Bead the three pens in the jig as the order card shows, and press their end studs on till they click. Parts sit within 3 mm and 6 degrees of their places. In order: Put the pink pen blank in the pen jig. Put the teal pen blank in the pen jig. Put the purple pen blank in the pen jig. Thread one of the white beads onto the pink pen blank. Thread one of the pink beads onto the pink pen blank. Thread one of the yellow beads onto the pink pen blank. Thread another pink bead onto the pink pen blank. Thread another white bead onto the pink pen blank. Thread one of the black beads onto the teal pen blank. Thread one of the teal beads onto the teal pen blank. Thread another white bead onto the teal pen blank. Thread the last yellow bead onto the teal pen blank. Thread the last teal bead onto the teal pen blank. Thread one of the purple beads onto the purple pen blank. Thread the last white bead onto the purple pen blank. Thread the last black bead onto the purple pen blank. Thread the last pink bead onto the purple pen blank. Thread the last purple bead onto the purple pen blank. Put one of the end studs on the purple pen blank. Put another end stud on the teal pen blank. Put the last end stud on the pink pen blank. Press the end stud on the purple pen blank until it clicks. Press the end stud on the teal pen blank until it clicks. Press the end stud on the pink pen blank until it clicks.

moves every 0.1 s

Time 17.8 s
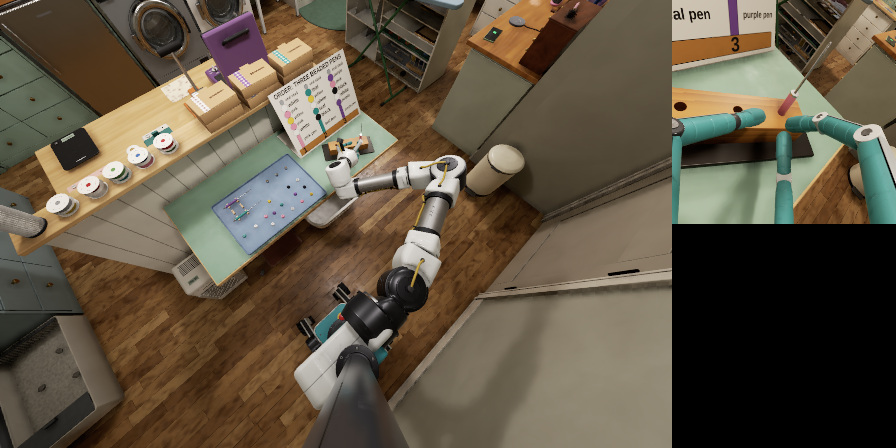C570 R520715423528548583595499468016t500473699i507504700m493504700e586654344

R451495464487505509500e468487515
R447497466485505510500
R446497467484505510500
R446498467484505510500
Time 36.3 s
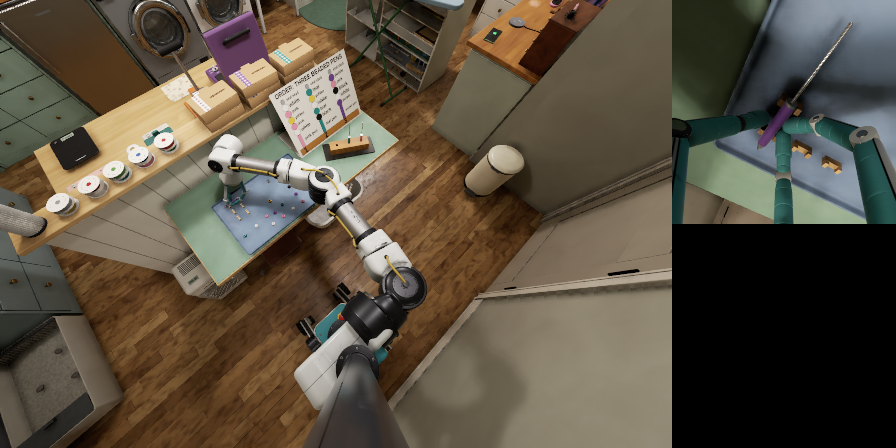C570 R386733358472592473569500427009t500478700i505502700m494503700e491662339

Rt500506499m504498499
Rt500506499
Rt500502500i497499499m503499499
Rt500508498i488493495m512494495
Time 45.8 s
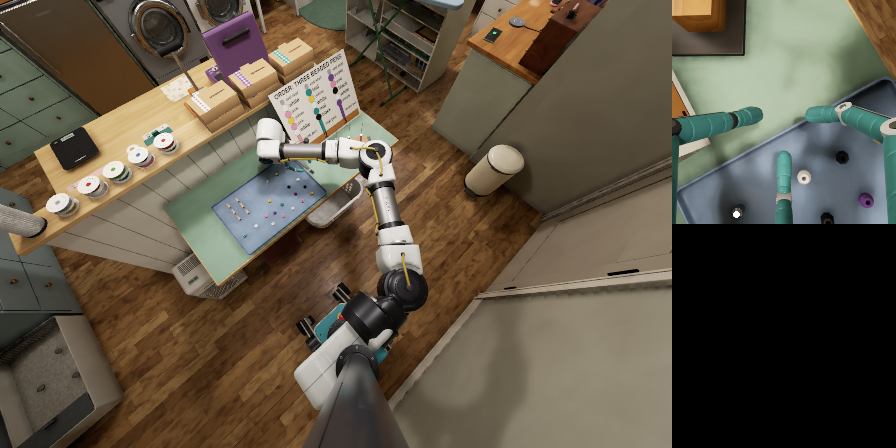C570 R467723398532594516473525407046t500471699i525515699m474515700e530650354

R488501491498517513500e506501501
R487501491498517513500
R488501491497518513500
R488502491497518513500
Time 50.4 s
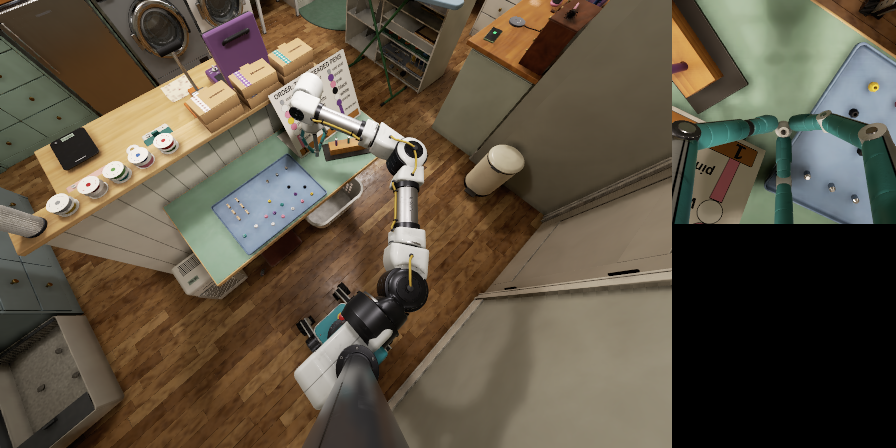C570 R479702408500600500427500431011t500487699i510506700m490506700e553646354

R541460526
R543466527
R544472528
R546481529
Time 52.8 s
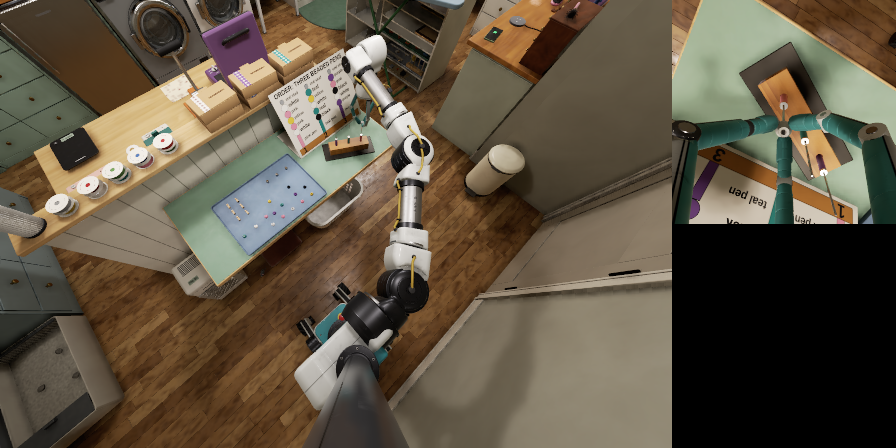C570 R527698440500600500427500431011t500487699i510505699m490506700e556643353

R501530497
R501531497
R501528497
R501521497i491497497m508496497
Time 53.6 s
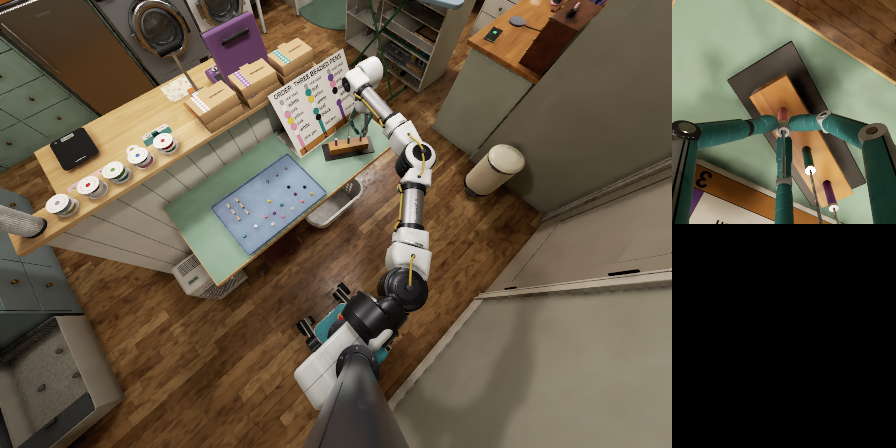C570 R527714440500600500427500431011t500487699i510506699m490506700e560649353

hold
hold
R500498497t500503500i493497498m506497498
Rt500501500i498499499m502499499
Rt500499500i501500500m499500500
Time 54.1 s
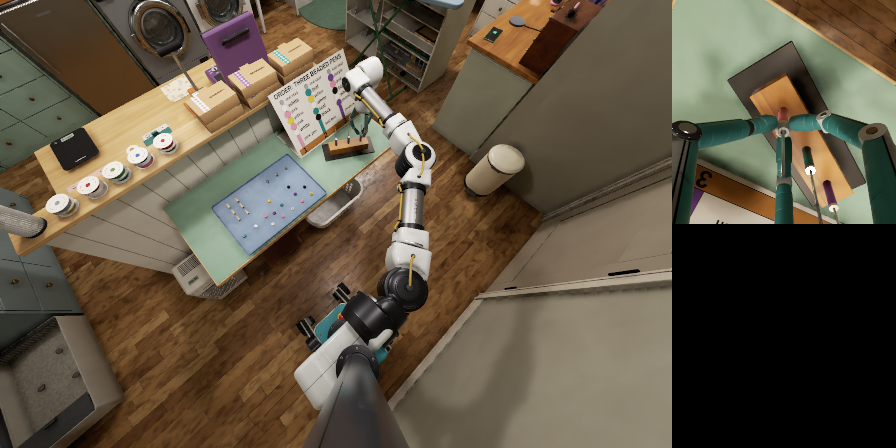C570 R527714440500600500427500431012t500487699i511506700m490506700e560649353

R500498498i501501500m499501500
Rt500498500i502501500m499501500
Rt500497500i502501500m498501500
Rt500494500i506503500m494504500
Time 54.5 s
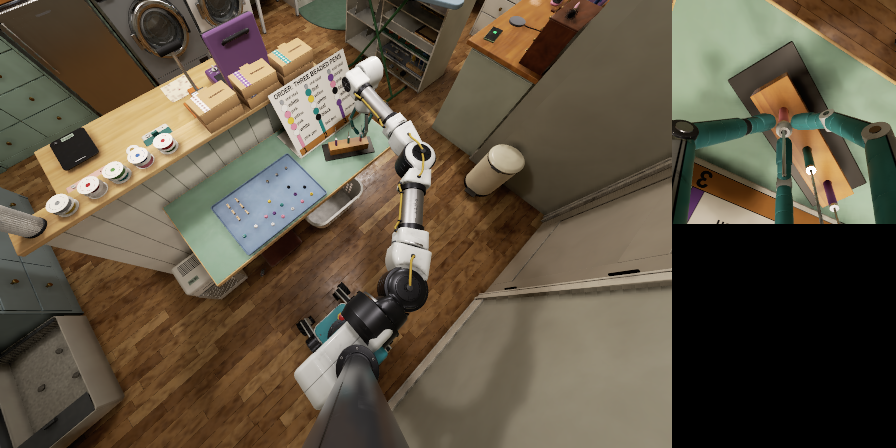C570 R527714440500600500427500431016t500484699i513507700m488507700e560649353

R500496497t500489500i510506500m489506500
R499489497t500488500i511507500m488507500
R499478497t500492500i508505500
R499462497
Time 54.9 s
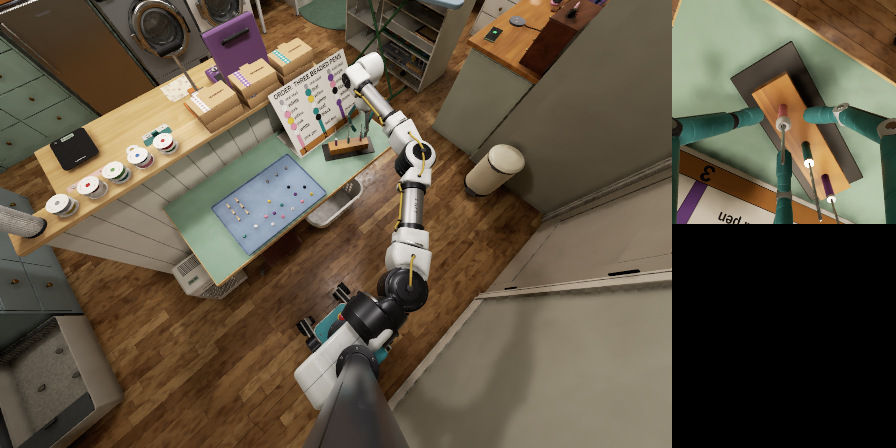C570 R527709440500600500427500431045t500471699i525514700m475515700e559648353

R499449497
R495442493e480474500
R489444486
R478461473
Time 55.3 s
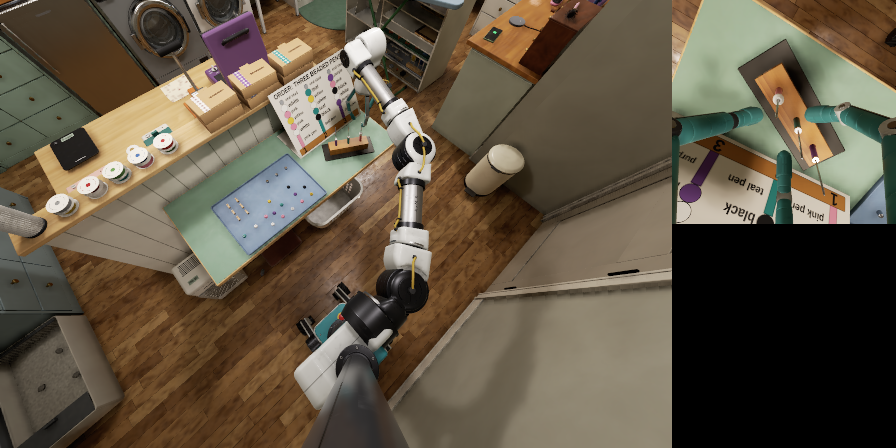C570 R524690438500600500427500431046t500471699i525515700m475515700e556640353

R468480459
R462494451
R459499449e520506496
R458504449e514504497
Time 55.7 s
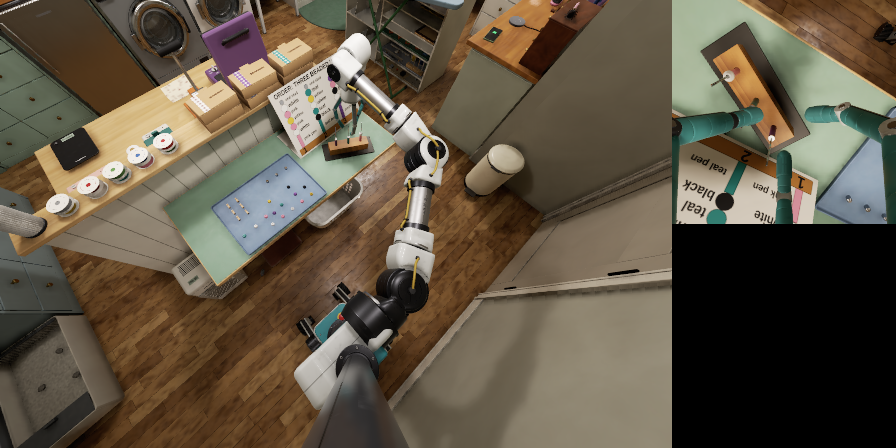C570 R511687422501600501427501431046t500471699i525515700m475515700e565641351

R458509450
R459516451
R461522453
R463528455
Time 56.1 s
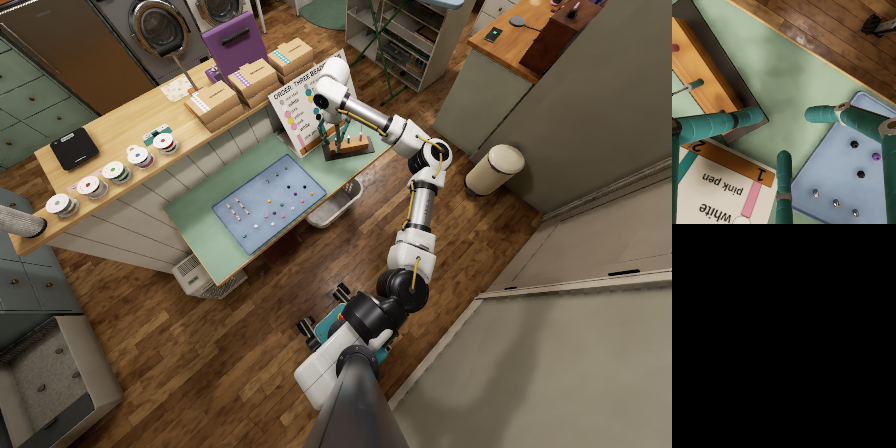C570 R498692406501600501427501431046t500471699i525515700m475515700e568643350

R464530456
R463531457e495508502
R464531457
R464531457
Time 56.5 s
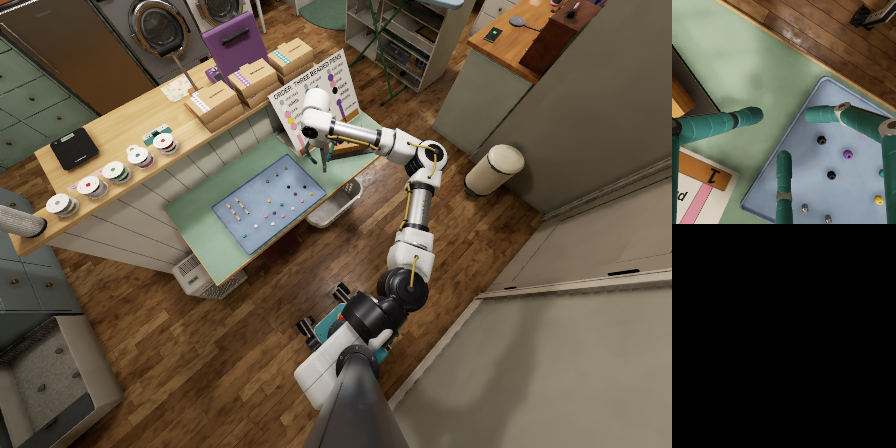C570 R483706389501600501427501431046t500471699i525515700m475515700e567647351

R465531457
R464531457
R464531457
R465530459e481510504
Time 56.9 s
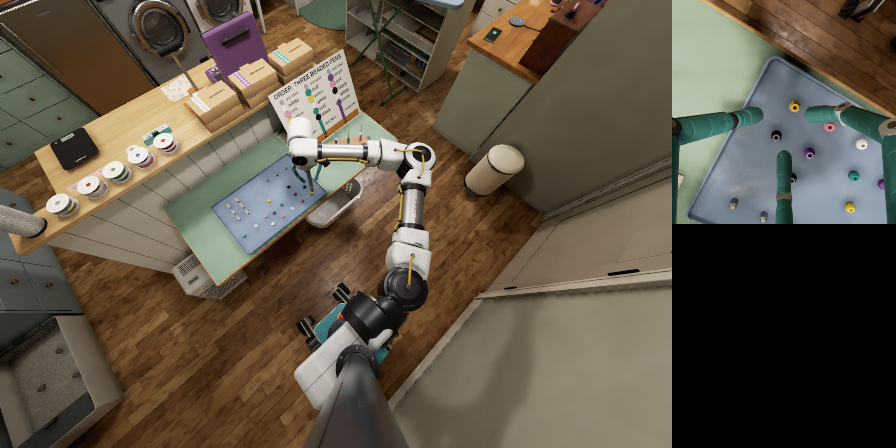C570 R472716375501600500427501431046t500471699i525515700m475515700e561651353

R468528462e480509504
R475521469
R483515477
R491507487
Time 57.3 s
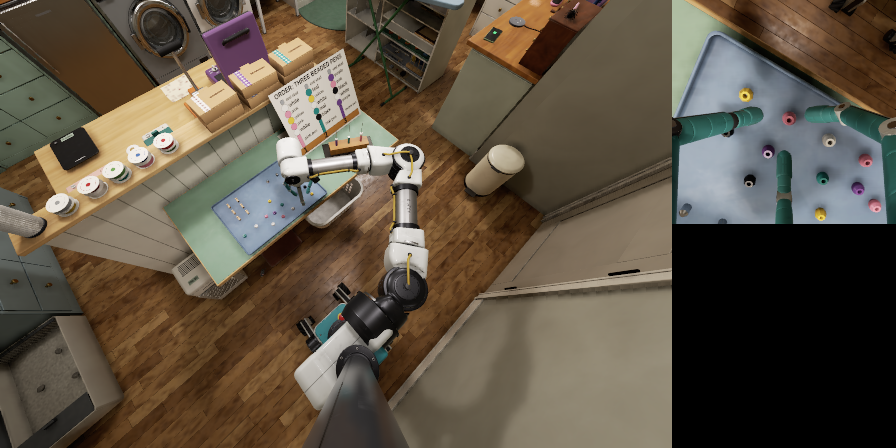C570 R462725363500600500427500431046t500471699i525515700m475515700e554653354

hold
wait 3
R500499499
hold
R499500500
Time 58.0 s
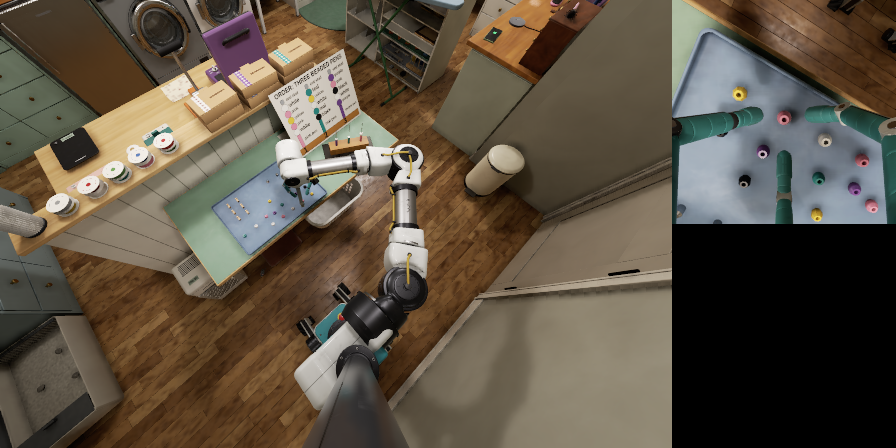C570 R462726363500600500427500431046t500471699i525515700m475515700e553654354

hold
hold
hold
hold
R500505498t500505500i495497500m505497500
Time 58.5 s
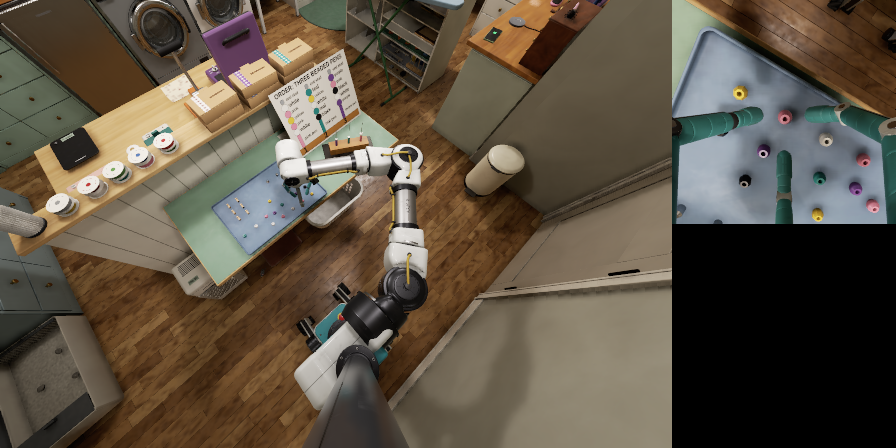C570 R462726363500600500427500431045t500471699i525514700m475515700e553654354

R501511497t500511500i490494500m510494500
R501516497t500503500i495497499m505497499
R501516498t500506499i492496498m508495498
R500513498t500503500i497499500m503498500
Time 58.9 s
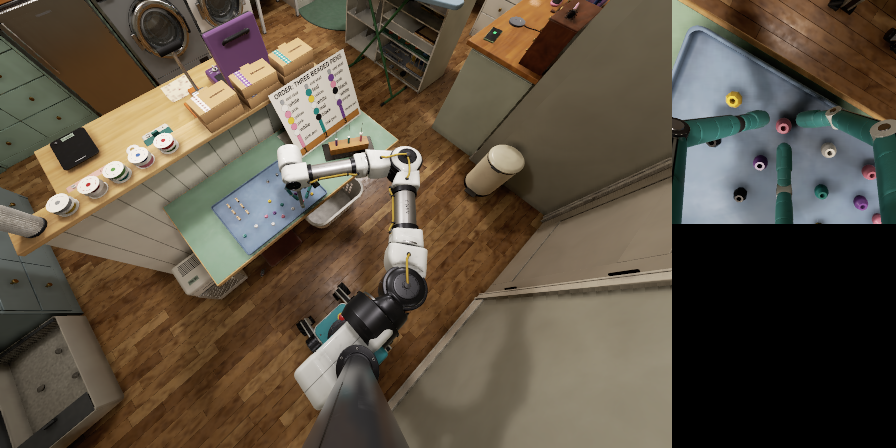C570 R462732362500600500427500431029t500478699i517510699m483510699e553656354

R500509499t500504499i496498499m504498499
Rt500504499i495497499m505497499
Rt500500501i500499500m501500500
Rt500503499i496497499m504497499
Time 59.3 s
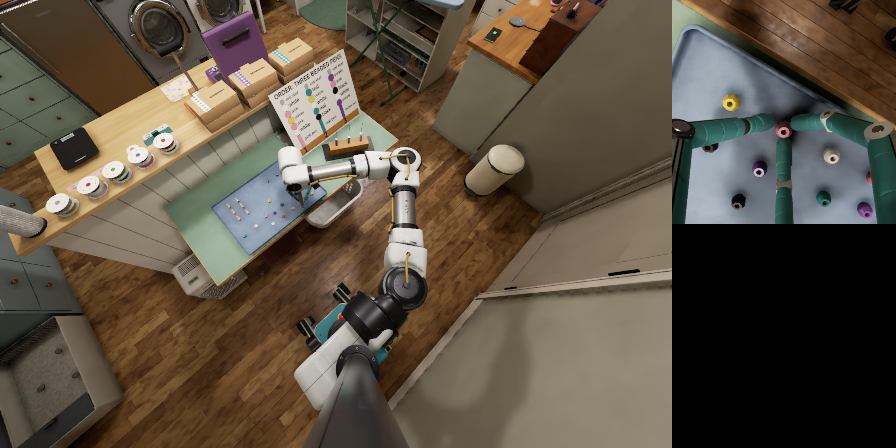C570 R462734362500600500427500431018t500483699i513507698m488507698e553658354

Rt500499501i503502501m497502501
Ri503502501
hold
Rt500502500i499499501m501499501
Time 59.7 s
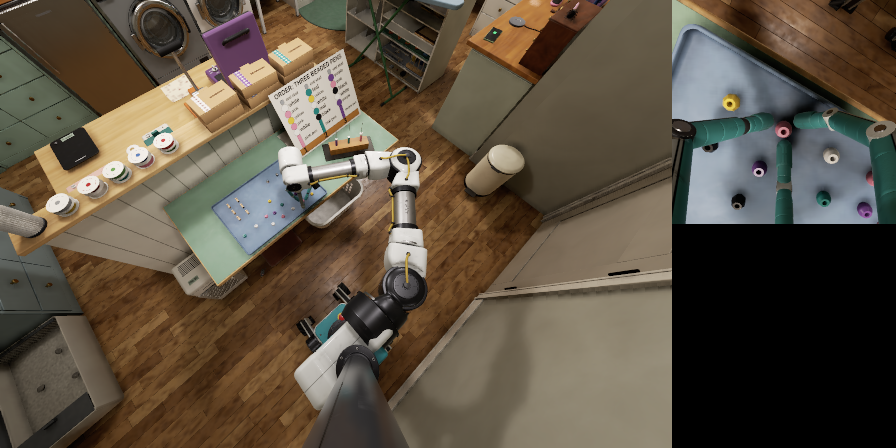C570 R462734362500600500427500431022t500482699i515509699m485509699e553658354

R500499499t500505500i497498500m503498500
Ri496498500
Rt500504500i496498500m504498500
Rt500505500i496498500m504498500
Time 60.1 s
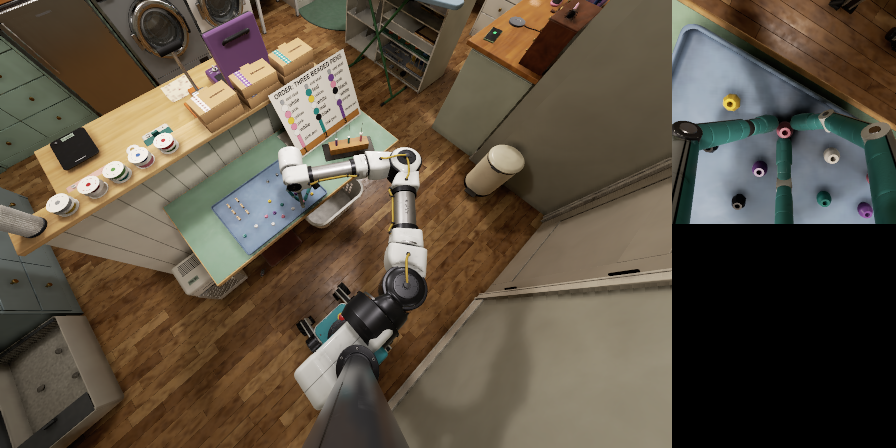C570 R462734362500600500427500431013t500487699i512507700m489507700e553658354

Ri496498500m499500500
Rt500503499i495497498m504497498
Rt500504498i492496497m507495497
Rm509495497
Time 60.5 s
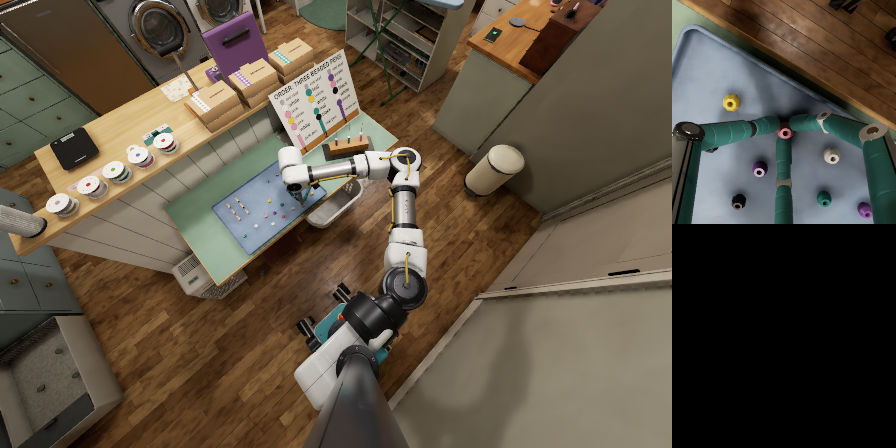C570 R462734363500600500427500431011t500489699i510506699m489506699e553658354

Rt500506498m509495497
Rm509496497
R500498498i492496497
R500495498
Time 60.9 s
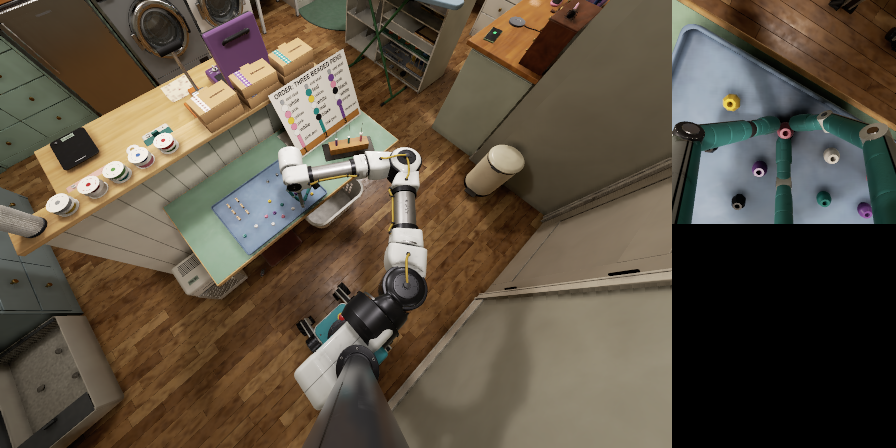C570 R462734362500600500427500431011t500489699i511506699m489506699e553658354

R500487499
R502479502
R510471510
R518467520e514485498
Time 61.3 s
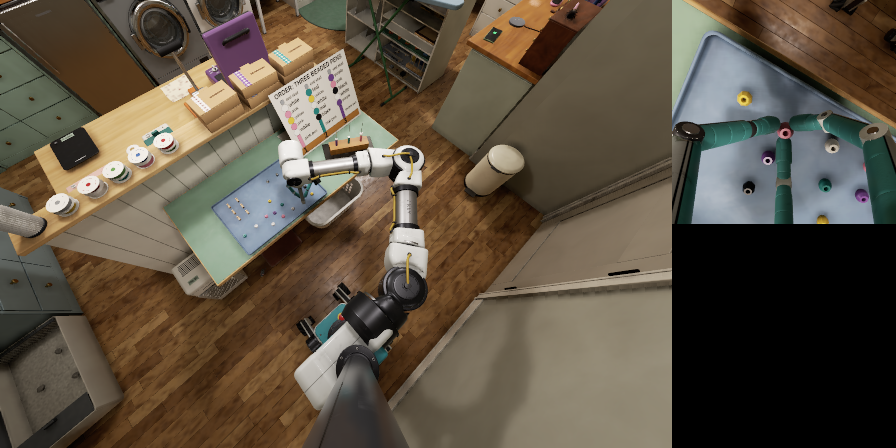C570 R464727365500600500427500431011t500489699i511506699m489506699e555655354

R526465530
R531465536
R534466538
R535466539
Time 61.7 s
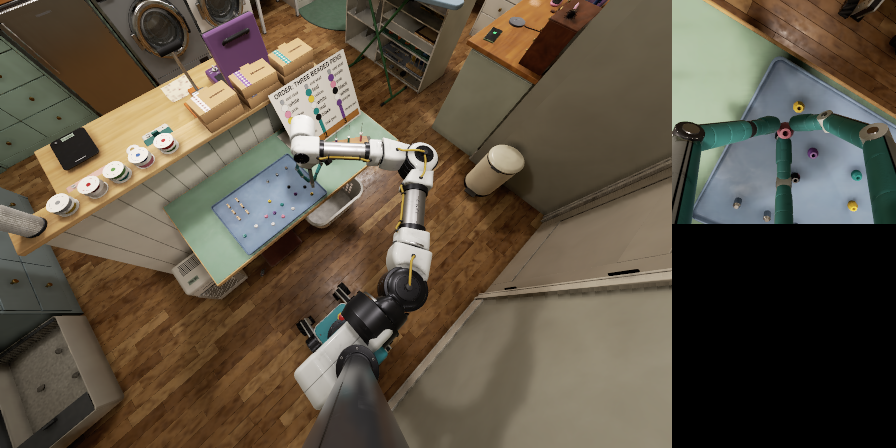C570 R475714379500600500427500431011t500489699i511506699m489506699e562650353

R535467539
R534467539e513490496
R534467539i492497498m509497498e509490497
R534466539e507490497
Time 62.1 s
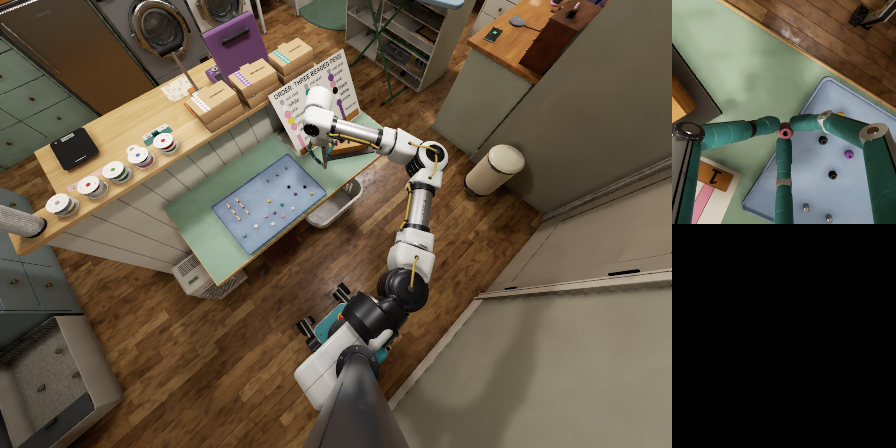C570 R487703394500600500427499431011t500490699i511507700m489507700e568647351

R534466540e503491498
R535467540e500491499
R535470540e496490500
R536474541
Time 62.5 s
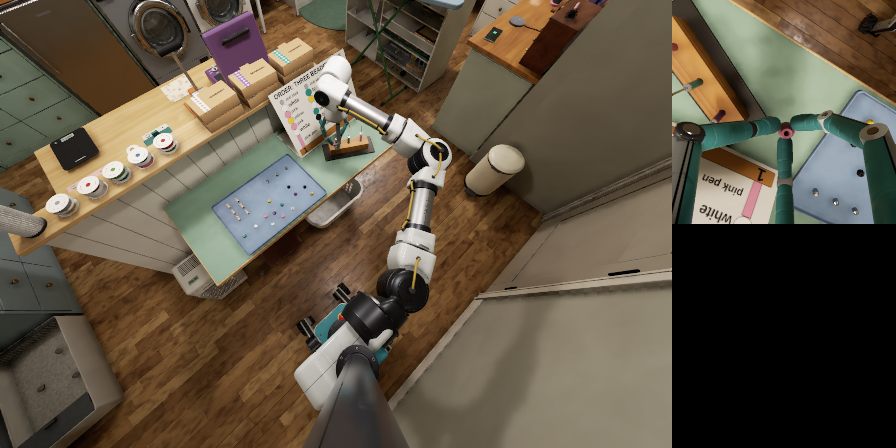C570 R500692409500600499427499431011t500490699i511507700m489507700e568643351

R536481541
R536489541t500504499i491496497m509496497
R536496541
R536499541
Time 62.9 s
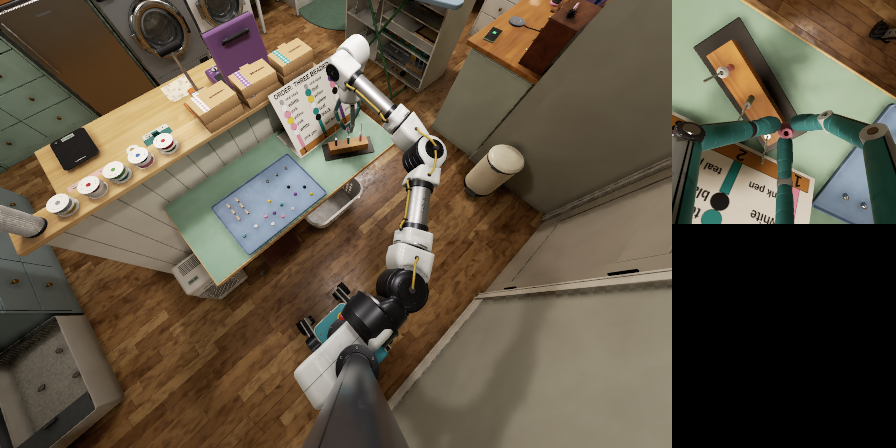C570 R513688426499600499427499431011t500490699i511507700m489507700e564641352

R535501540
R533501537
R527501529
R519500520
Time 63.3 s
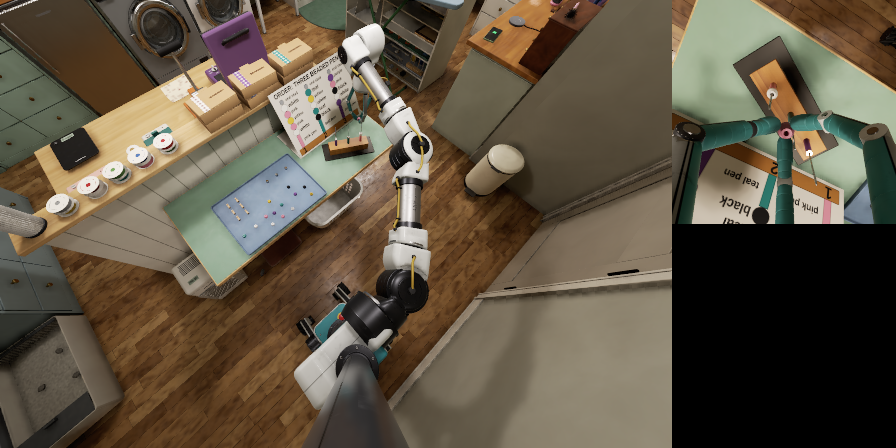C570 R524689439499600499427499431011t500490699i511507700m489507700e553639353

R510499510
hold
hold
hold
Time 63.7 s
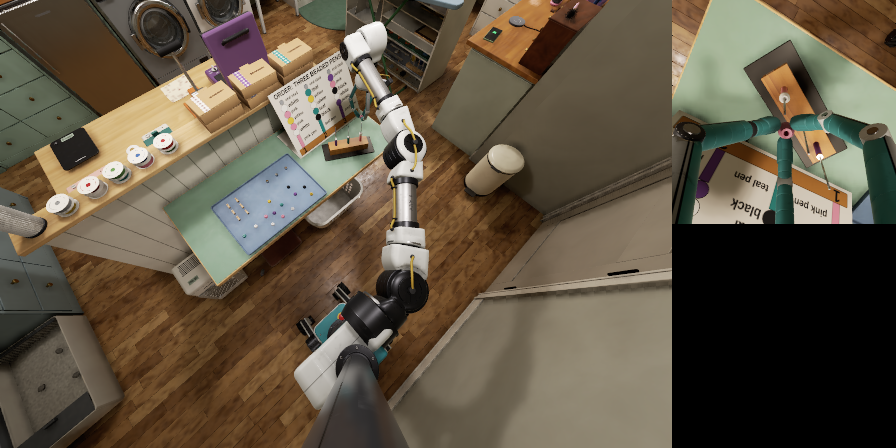C570 R526689441500600500427500431011t500490699i511507700m489507700e549638353

hold
hold
Rt500503499i490497496
R500498495
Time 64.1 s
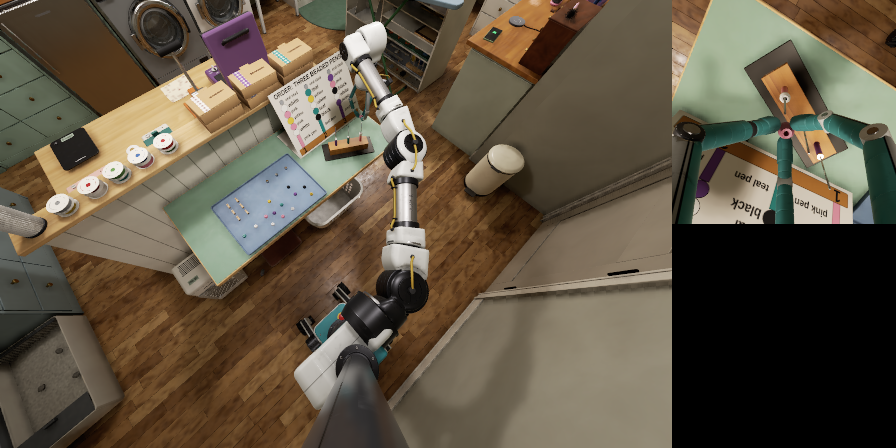C570 R526689441500600500427500431011t500490699i511507700m489507700e549638353

R500498494
hold
R500499494
hold
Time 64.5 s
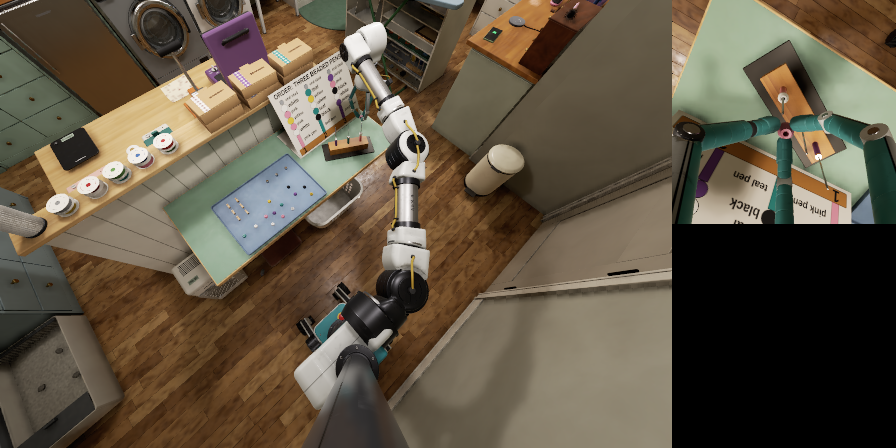C570 R526689441500600500427500431011t500489699i510507699m489507700e551639353

R500499496
hold
R500500497
R502507497
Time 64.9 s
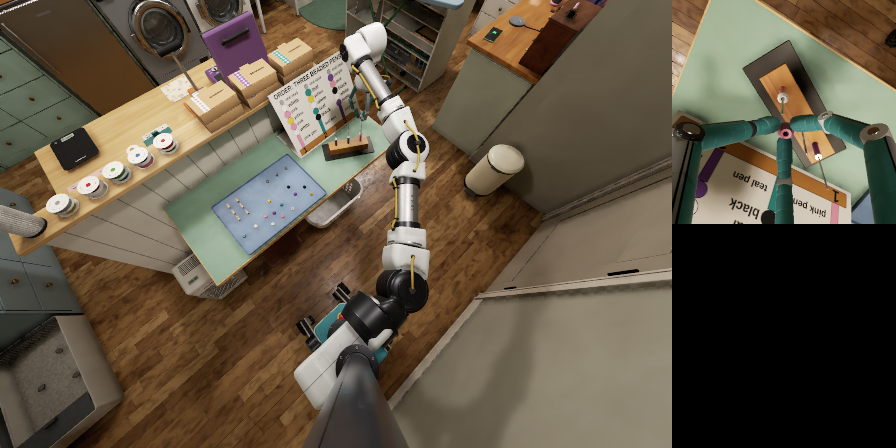C570 R526690441500600500427500431011t500489699i510507699m489507700e551639353

R504514498e501505500
R505518498
R503516498
R502517497
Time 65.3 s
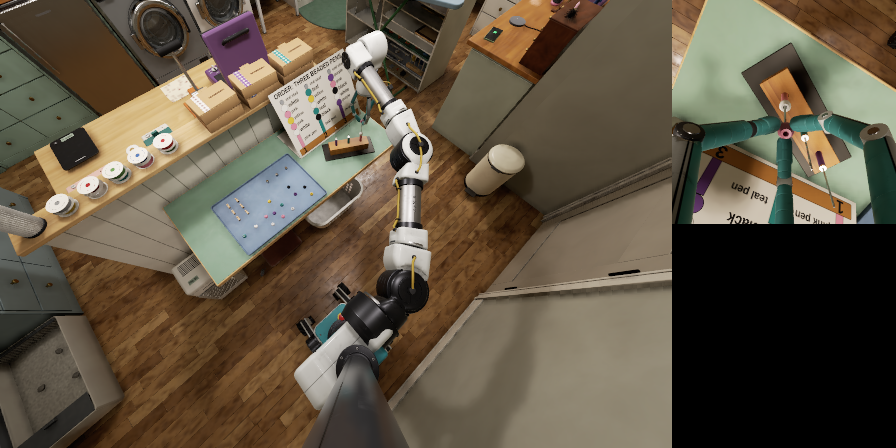C570 R527696441500600500427500431011t500489699i510507699m489507700e554640353

R501520497
R501526497
R501529497
R501527497
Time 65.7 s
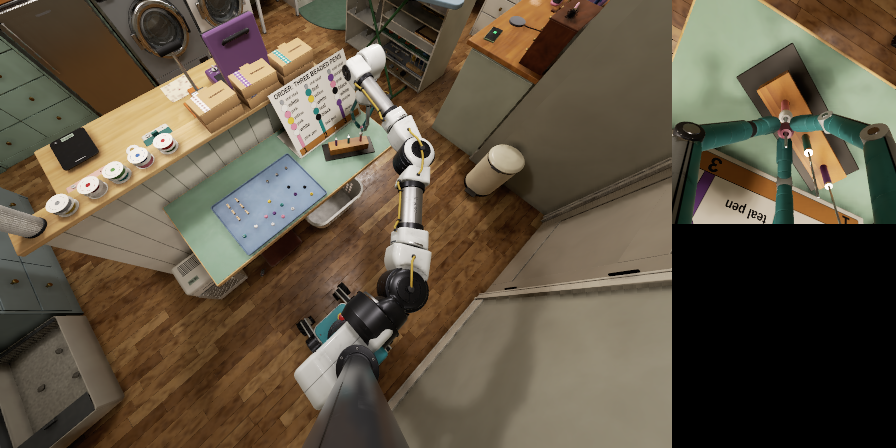C570 R528706441500600500427500431011t500489699i510507699m489507700e557645353

R500522497
R500512497
hold
R500499497
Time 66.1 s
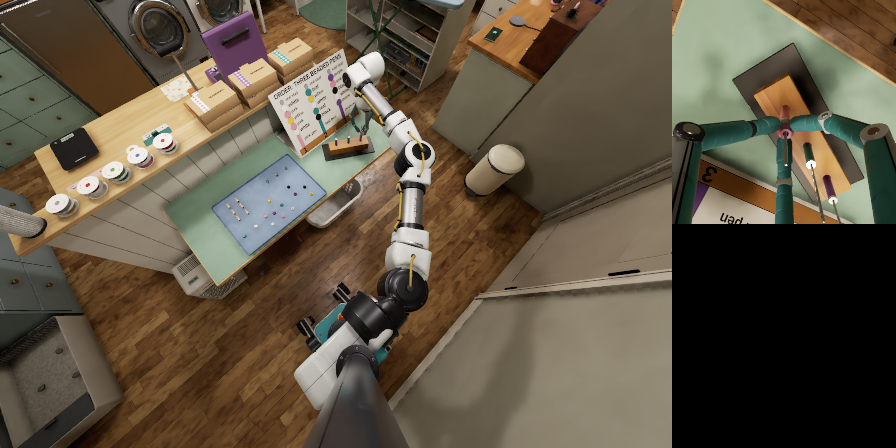C570 R528711441500600500427500431011t500489699i510507699m489507700e559648353

Ri491497497m510496496
hold
hold
hold
R500499498
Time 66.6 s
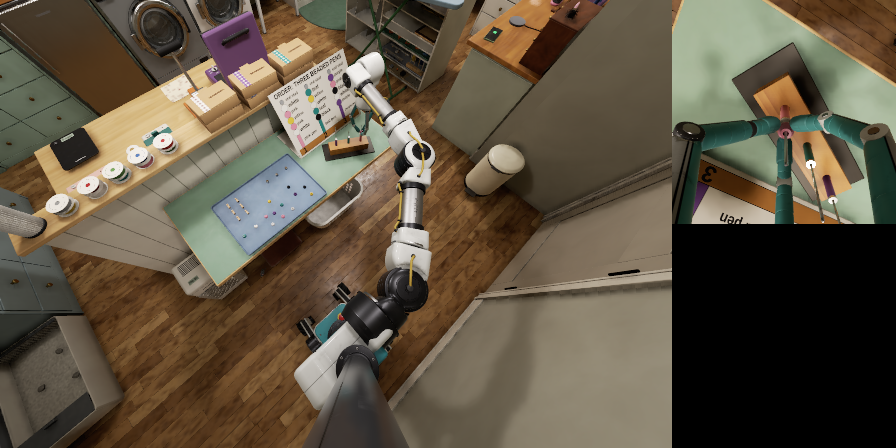C570 R528711441500600500427500431011t500489699i511507699m489507699e559648353

R500499499
hold
hold
hold
hold
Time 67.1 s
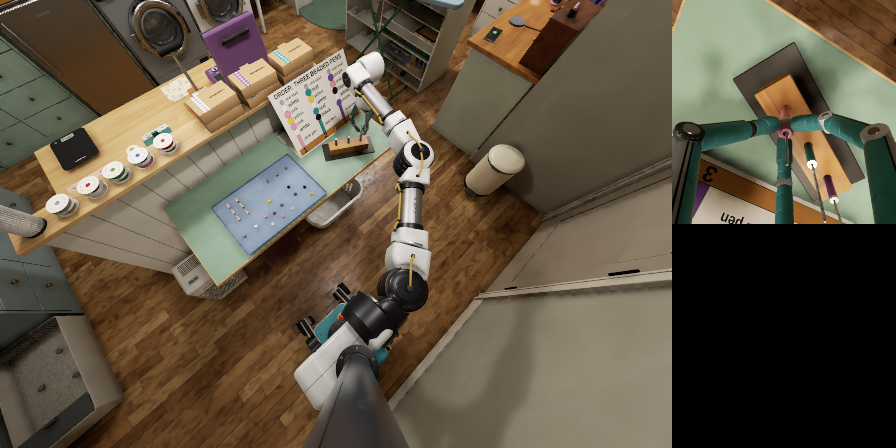C570 R528711441500600500427500431011t500489699i511507699m490507699e558648353

R500498497t500502499i494498498m507497497
R500497497t500501500i498499500m502499500
Rt500499500i501500500m499500500
Rt500499500i501501500m499501500
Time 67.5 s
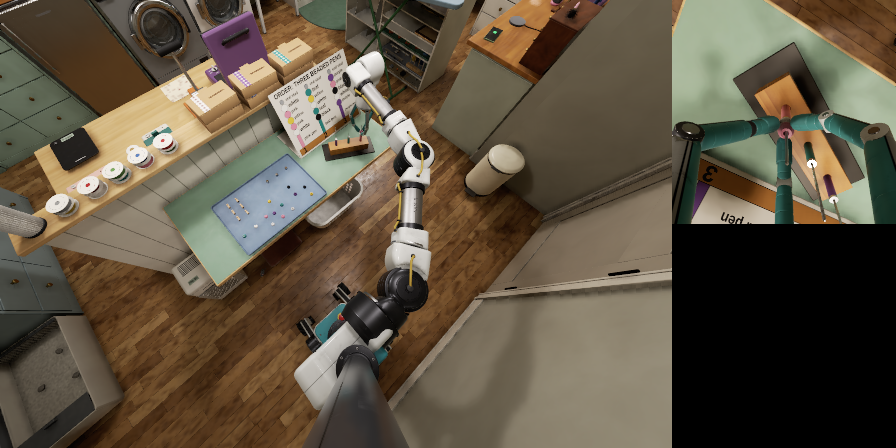C570 R528710441500600500427500431013t500489699i512507700m488507700e558648353

Rt500498500i502501500m499501500
Rt500497500i502502500m498501500
Rt500493500i505503500m495503500
R500497498t500488500i509505500m490505500
